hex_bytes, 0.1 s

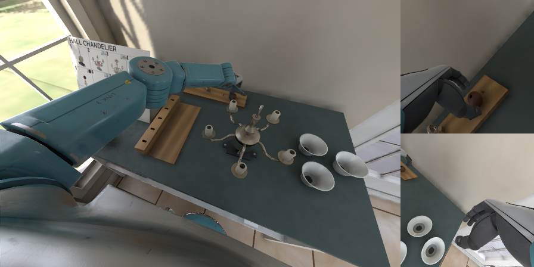R 526 199 198, 0 100 0, 35 0 94, 38, tips 15 20 124, 21 73 125, 4 73 125. L 174 451 560, 10 98 18, -50 21 -84, 57, tips 15 -10 125, 21 -82 125, 4 -83 126. Base. Head 20 56. Camera 506, 0 83 56, 100 0 0

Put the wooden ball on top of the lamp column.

8008008008008008009928008008008008008008008008007FB80A83E8008008007907FB7E68007FF8278007FC82A801800800800800800
